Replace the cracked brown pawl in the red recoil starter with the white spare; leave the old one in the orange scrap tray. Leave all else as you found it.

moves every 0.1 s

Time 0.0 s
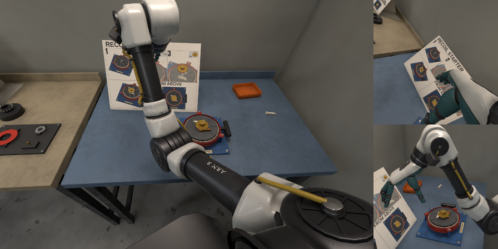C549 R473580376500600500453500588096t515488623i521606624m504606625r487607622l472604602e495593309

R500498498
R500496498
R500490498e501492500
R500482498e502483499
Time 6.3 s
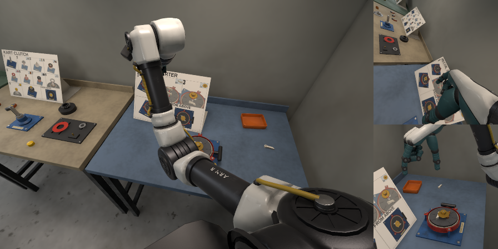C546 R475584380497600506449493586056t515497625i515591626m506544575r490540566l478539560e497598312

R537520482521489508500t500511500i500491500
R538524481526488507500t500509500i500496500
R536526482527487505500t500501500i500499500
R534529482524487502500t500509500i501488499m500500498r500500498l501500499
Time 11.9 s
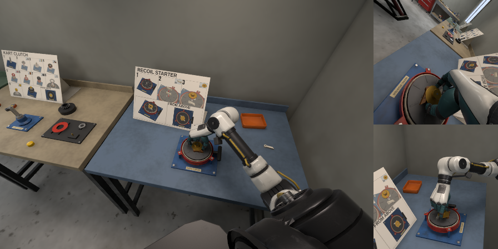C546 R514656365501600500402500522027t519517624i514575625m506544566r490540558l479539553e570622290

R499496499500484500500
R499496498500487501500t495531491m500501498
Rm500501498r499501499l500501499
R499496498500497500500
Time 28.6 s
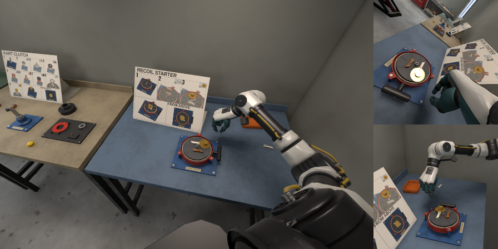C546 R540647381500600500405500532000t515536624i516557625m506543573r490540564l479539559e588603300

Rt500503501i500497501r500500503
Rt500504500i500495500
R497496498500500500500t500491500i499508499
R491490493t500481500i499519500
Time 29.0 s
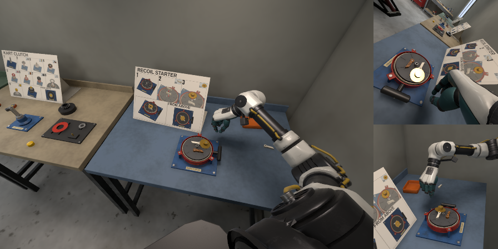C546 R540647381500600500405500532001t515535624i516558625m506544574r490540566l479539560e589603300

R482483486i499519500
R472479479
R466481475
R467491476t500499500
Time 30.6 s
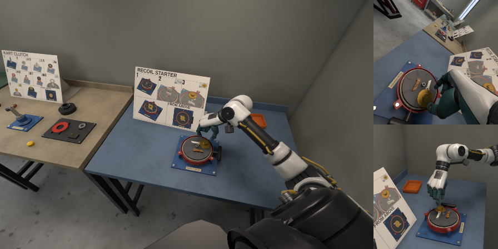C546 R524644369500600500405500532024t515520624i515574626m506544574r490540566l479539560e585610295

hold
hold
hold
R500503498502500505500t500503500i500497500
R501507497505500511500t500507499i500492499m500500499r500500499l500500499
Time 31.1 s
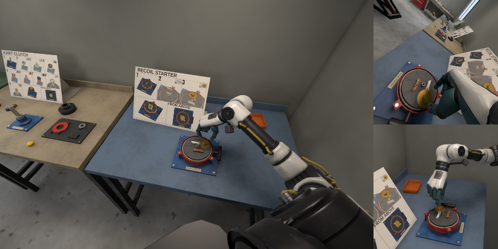C546 R524645369498600501405497532023t515520624i515573626m506544574r490540566l479539560e587609294

R503510496506500514500t500501500i500499500m501500500r499500500l501500500
R503509497506500514500r499500500l501500500
R502508498504500510500m500500501r500500501l500500501
R500507499
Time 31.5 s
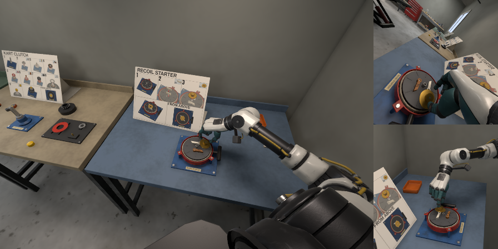C546 R524649369480598508407479531021t515522624i515572626m507544574r490540566l479539560e596603290

R498507499
R498508499
R499507500
R499505500t500506500i499494500
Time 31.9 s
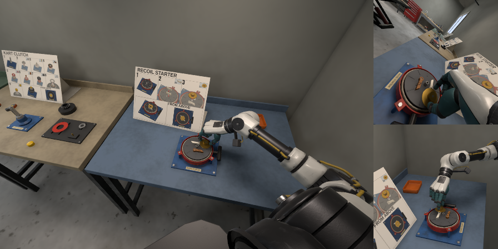C546 R525653369480597509408478531021t515522624i515572626m506544574r490540566l479539560e595605289

R499503500
Ri500493500
R499500499t500505500i501493500
Rt500504500i501493500
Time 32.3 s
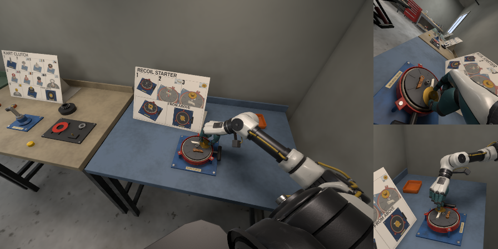C546 R524654369480597509407478531012t515527625i515565626m506544574r490540566l479539560e594606289

R499499499t500501500i500497499
Rt501506498i501493497m500500499r500500499l500500499
Rt501511497i501488496m500500497r500500497l501500497
Rt501515495i502485495
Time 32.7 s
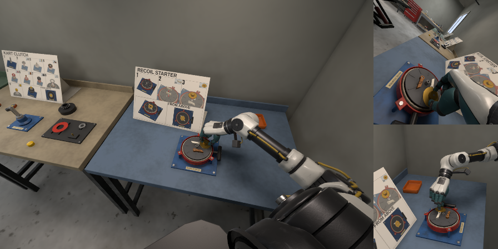C546 R524654369480598509407478531011t515528624i515563625m506544574r490540566l478539560e594606289

Rm500500497r500500497
R499493500m500500497r500500497l501500497
R499482500500501499500t502514496m500500497r500500497
R504471506499504498500m500500497r500500497
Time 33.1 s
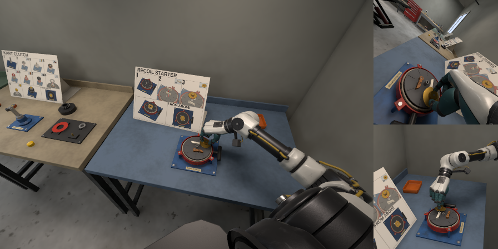C546 R525651369480598509408478531010t515529624i515563625m506544570r490540561l479539555e595604289

R513464517497509496500m500500497r500500497l500500498
R523470531495513494500
R531485542494516493500m500500497r500501497l500500498
R535504546494517493500
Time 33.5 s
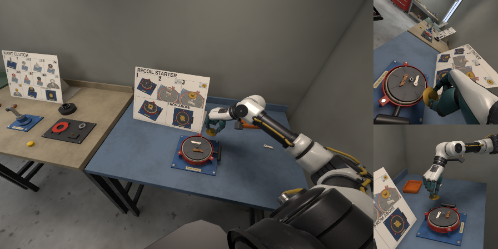C546 R533641380488599506412487546010t515529624i515563625m506544566r490540559l479539553e596598296

R534521544495516492500m500500497l500501498
R527533535496514493500
R518540524497511494500m500501498r499501499l500501499
R510541514499508495500
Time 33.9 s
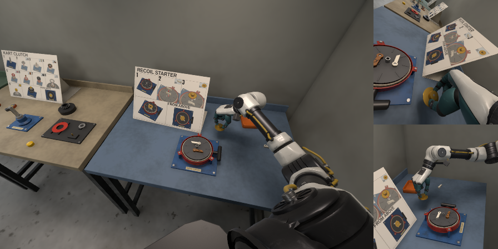C546 R545653394497600500423498563010t515529624i515563625m506545563r490541557l479540551e582607302

R504538505
R501530501501502498500r500502499l500501500
R500521499
R500512499
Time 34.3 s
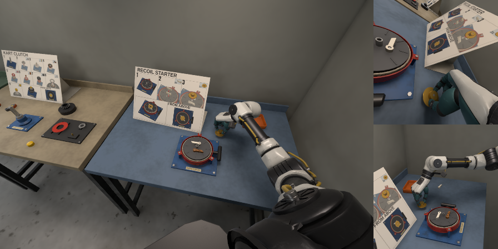C546 R547666396500600500425500567010t515529624i515563625m506545563r490543556l478541551e575612302

R499506499
R499501499t501507498i501493498
Rt500501500i500499500
Rt500498500i500502500
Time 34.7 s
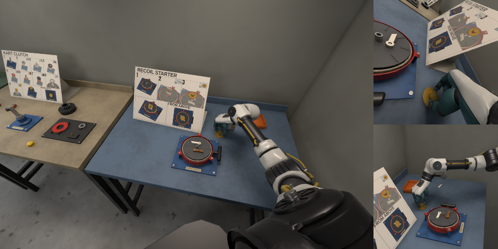C546 R547668396500600500425500567011t515528624i515563625m506545563r490543556l478541551e574613302

Rt500496500i500504500
Rt500492500i500510500m500500502r500499502l500499501
Ri500509500m500498506r500497503l500500503
Rt500496500i500506500m500498507r500498506l500499503
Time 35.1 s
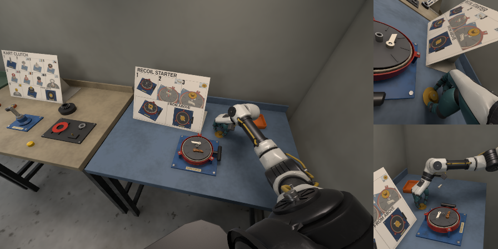C546 R547668396500600500425500567022t515521624i515572626m506545565r490541558l478541552e574613302

Ri500501500m500499507r500499504l501499506
R500496499m500500505
R500486499m500500504r500500502l501499504
R499474498500501500500r500500502
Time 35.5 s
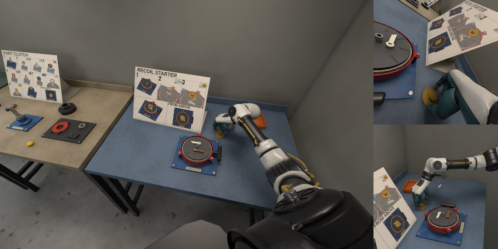C546 R547666396500600500425500567023t515520624i515573626m506543573r490540562l479540558e575612302

R497462494504506504500r500500502
R495456487508512507500t500505500i500495500r500500503l500500501
R491461480511516509500t500510501
R486469475511517508500i500494500
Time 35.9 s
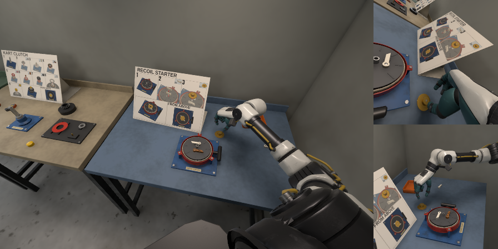C546 R545651392494599510435489576017t515524624i515570626m507543574r490540565l479539560e589607294

R482478472511517506500t500504500i500494500
R480482471510517504500t500502499i500496499
R476486467509519503500t501507498i501491498m500500499r500500499l500500499
R473487463507522503500t500503499i500497499m500501500r500500501l501500500
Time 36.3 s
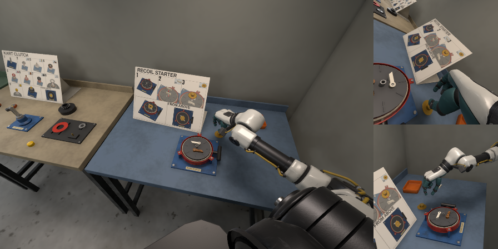C546 R538644382492597525456474586008t515530624i516563625m507543574r490540566l478539560e596608282

R471491458501525506500t501507499i501493499m500500498r500500498l500500498
R470494455494527512500t500509497i501491497m500500497r500500497l501500497
R474499459489524519500t499496501i499503501m500500501r500500501l500500501
R479503467487520524500t499493502r500500502l500500502
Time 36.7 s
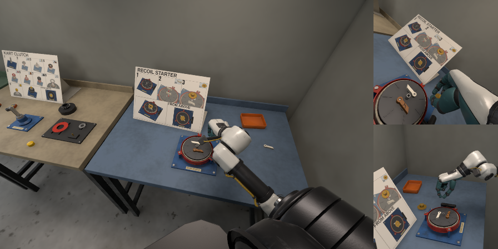C546 R527641365485596524491474596000t516538622i516556623m507543571r490540564l479539558e579626267

R486507476486515526500l500500502
R490509481487511525500
R493510486489508522500
R494510490492507518500i500501500
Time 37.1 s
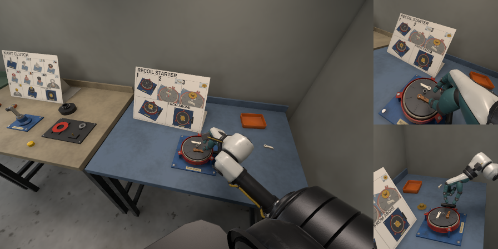C546 R522645357457589513514492599009t515530625i515563625m507544574r490540566l479539560e584623262

R496511494494506513500
R497511497496504507500
R498508499498502503500
hold
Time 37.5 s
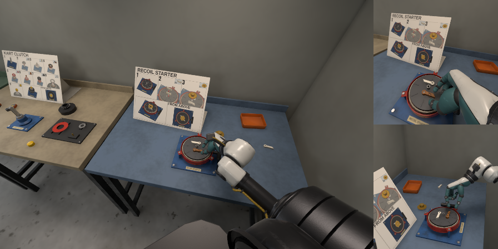C546 R520649355447584511521500598009t515529625i515563625m507544574r490540566l479539560e585622259

hold
hold
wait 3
R498499501
hold
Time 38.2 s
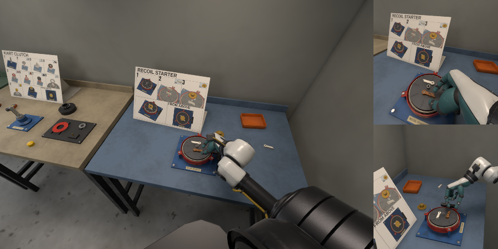C546 R520649355447584511521500598009t515529625i515563625m507544574r490540566l479539560e585622259

hold
R498499500
hold
hold
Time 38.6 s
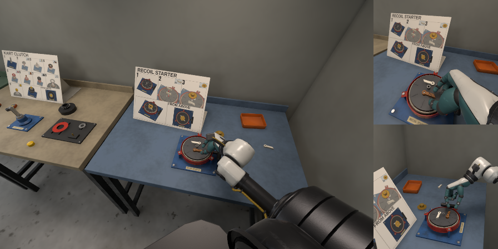C546 R520649355447584511521500598009t515529625i515563625m507544574r490540566l479539560e585623259

R496505506
R494511512
R494512511
R496508505
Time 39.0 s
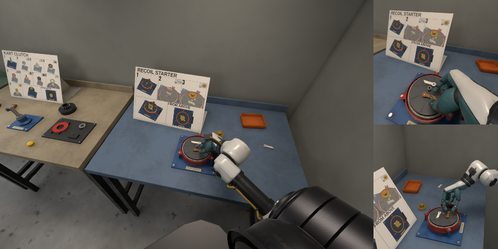C546 R519653359447584511520500598009t515529625i515563625m507544574r490540566l479539560e580626260

R498507501
R499508499
R499507499
R499506499t500506499i500496500
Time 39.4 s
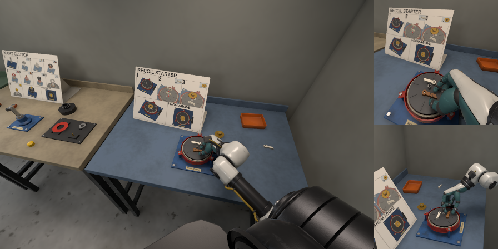C546 R519656359447584511520500598009t515530625i515563625m507544574r490540566l479539560e578627259

R499503500
Rt500506500i500496500
R499501501i500495500
Rt499504500
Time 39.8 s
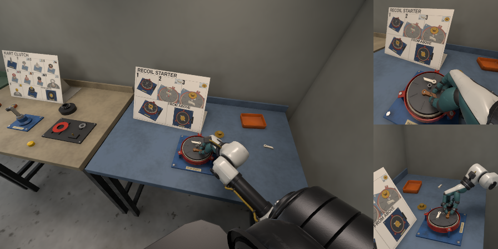C546 R519656359447584511520500598001t516535625i516558626m507544574r490540566l479539560e578627259

Rt499505500i501495500
Rt499503499i500498499
Rt499507497i501494497m500500498r500500499l500500499
Rt500512496i502490496m500500497r500500497l500500497
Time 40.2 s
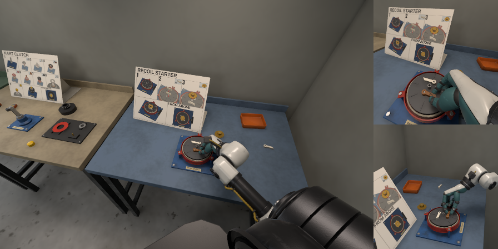C546 R519656359447584511520500598000t516536624i516557625m507544573r490540565l479539559e578627259

Rt500512496i502489496m500500497l501500497
R499500500m500500497r500500497
R499498500m500500497r500500497l501501498
R499496500m500500497l500500498
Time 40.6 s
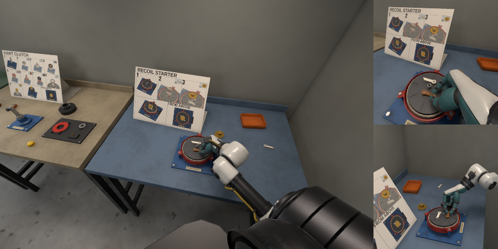C546 R519656359447584511521500598000t516537624i516557625m507544569r490540562l479540556e578627259

R499493500t499509497i501491497m500500497r500500497l500500498
R499487500t500505498i501495498m500500497r500500497l500500498
R500479500501502499500t500504499i501496499m500500497r500501498
R507472506504506496500l500501499
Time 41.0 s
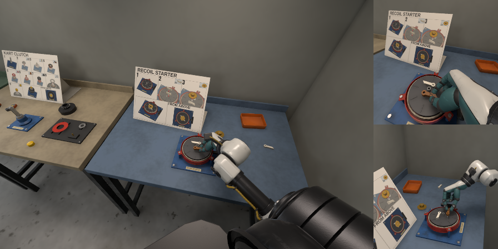C546 R519651359448584513522499597000t516536624i516557625m507544566r490540559l479540553e580626260

R519467515508512492500i500496499m499500500r499502500
R532468525512517489500m500500501
R541475531514519490500t500506498i500494498
R546482536514518492500t501507498i501493498r500500499
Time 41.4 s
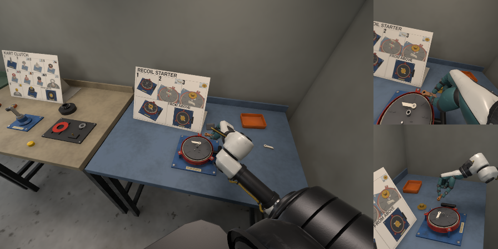C546 R534640370464586536542480589000t516537624i516557625m507544566r490542559l478541553e584623265

R549488538512517494500t501508497i501492497m500501498r500501498l500500499
R550492539509516496500t501509497i502491497l500501498
R551495540507515498500t501510497i502490497m500501497r500501498
R550497540504513499500t501511497
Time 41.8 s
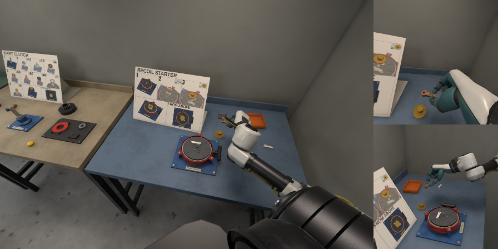C546 R554637386477582552558469575000t516537624i517557625m507545564r490543557l478542551e594613274

R550499540501513500500i501490496
R550501540498513500500i501489496
R551504541496513500500
R551508540495513499500
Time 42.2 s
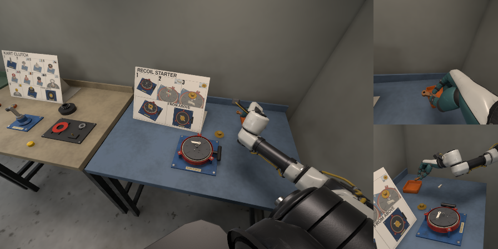C546 R575638402485584552570471565000t516537624i516557625m507545563r490543556l478542551e595607284

R550512540495514498500
R546517537496515496500
R540521533498515495500
R529526525500513494500
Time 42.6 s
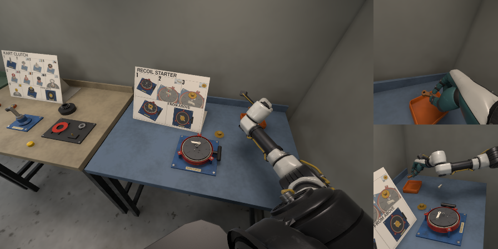C546 R594646416499586550580471552000t516537624i516557625m507545563r490543556l478542551e582612296

R518528516502510495500
R508527508502507496500
R502522502502504498500
R499513499t502509497i502491497
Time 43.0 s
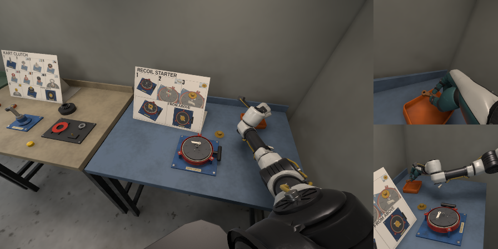C546 R598656420507585552583466544000t516537624i516557625m507545563r490543556l478542551e570614303

Rt501505498i501495498
R499500498t501504499i500496499m500499501r500500501l501500501
Rm500499502r500499502l501499502
Rm500499503
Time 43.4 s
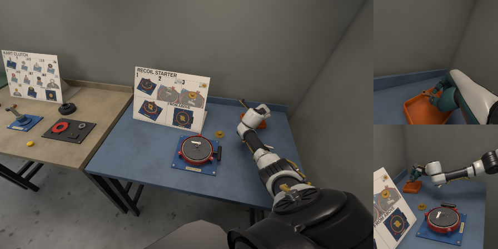C546 R598657420507585552583466544000t516536624i516558626m507544564r490542558l479541553e569614303

Ri501495498r500499502
hold
hold
hold
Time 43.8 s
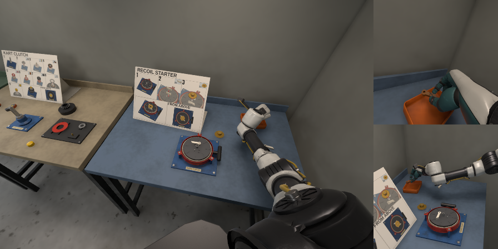C546 R598657420507585552583466544000t516536625i516557625m507544566r490541559l479541553e569614303

hold
hold
R500497498
R500496498
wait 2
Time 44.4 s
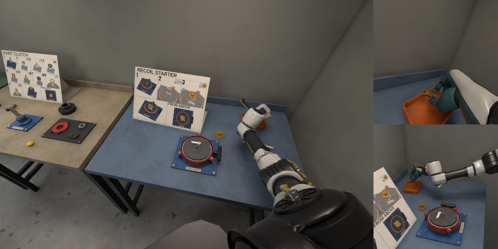C546 R598657419507585552583466544000t516536625i516557625m507544566r490541559l479541553e570614303

hold
R500502497
R500506496
R500508496
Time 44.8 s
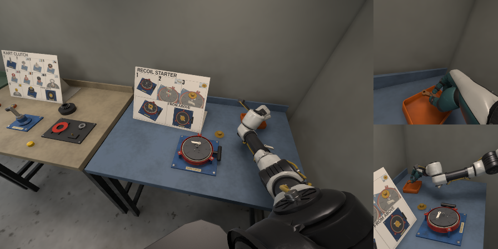C546 R599659419507585552583466544000t516536625i516557625m507544566r490541559l479541553e570615303

R499506498
R500508498
R499511499
R500511498
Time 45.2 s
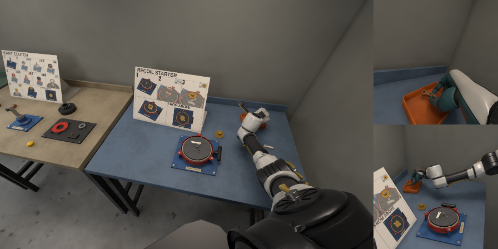C546 R599663419507585552583466544000t516536625i516557625m507544566r490541559l479541553e568615303

R499509499
R499506498
R499504499
hold
